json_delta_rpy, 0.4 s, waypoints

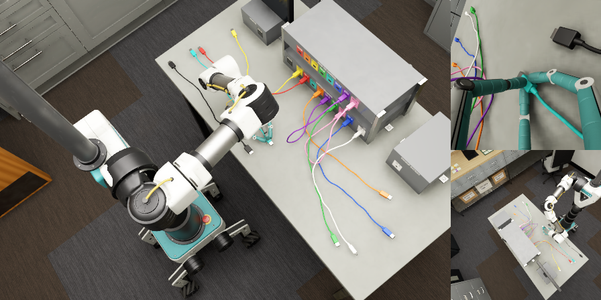R 457 -90 14, -7 -81 -59, 5 58 -81, 6, tips 0 -5 196, 11 3 198, -11 4 198. Base. Camera 144 -611 1428, 11 38 -92, 79 -60 -15

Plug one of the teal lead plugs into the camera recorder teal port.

{"arm": {"position": {"x": 8.6, "y": 2.1, "z": 40.5}, "rotation": {"roll": 0.1, "pitch": 0.1, "yaw": 8.2}, "grip": 0.08, "thumb": {"thumb_x": 0.0, "thumb_y": 11.7, "thumb_z": -4.3}, "index": {"index_x": -27.0, "index_y": -11.0, "index_z": -12.0}, "middle": {"middle_x": 26.0, "middle_y": -11.0, "middle_z": -12.0}}, "base": {"forward": 0.0, "left": -0.1, "turn_left": 0.0}}
